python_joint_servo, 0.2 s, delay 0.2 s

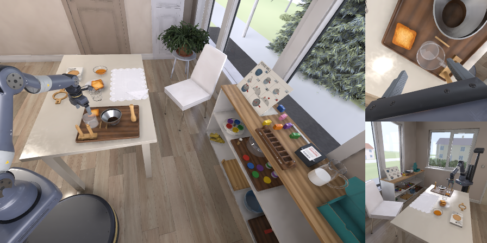R joints -18 53 66 0 60 23, 587 169 147, 0 1 -100, -10 -100 -1, 95. Torso joints 518. Base. Camera 112 -629 942, 64 18 -74, 38 -92 11
arm.servo_j([-0.307, 0.934, 1.153, 0.007, 1.051, 0.404])
arm.gripper.move(0.095)
torso.move(0.518)
base.move(0.000, 0.000, 0.000)

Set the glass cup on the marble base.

arm.servo_j([-0.279, 1.006, 1.180, 0.003, 0.947, 0.367])
arm.gripper.move(0.106)
